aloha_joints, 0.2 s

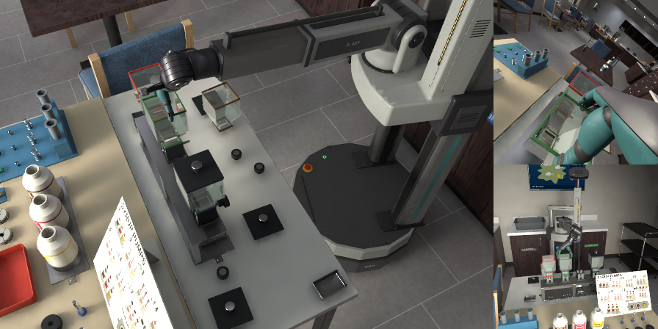R joints -18 99 231 -35 -95 87, 775 134 357, 5 5 -100, 31 -95 -4, 93, tips 16 -10 122, 21 101 120, 4 99 124, -13 100 120, -28 96 101. Torso joints 689. Base. Camera 682 1101 1322, -9 -59 -80, -99 16 -1
[-0.322, 1.726, 0.231, -0.612, -1.650, 1.527, 1.00, 0.016, -0.010, 0.122, 0.021, 0.101, 0.120, 0.004, 0.099, 0.124, -0.013, 0.100, 0.120, -0.028, 0.096, 0.101, 0.689, 0.000, 0.000, 0.000]

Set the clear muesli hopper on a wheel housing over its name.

[-0.322, 1.726, 0.231, -0.612, -1.651, 1.527, 0.87, 0.014, 0.001, 0.123, 0.021, 0.094, 0.121, 0.004, 0.095, 0.124, -0.013, 0.097, 0.121, -0.028, 0.097, 0.102, 0.689, 0.000, 0.000, 0.000]
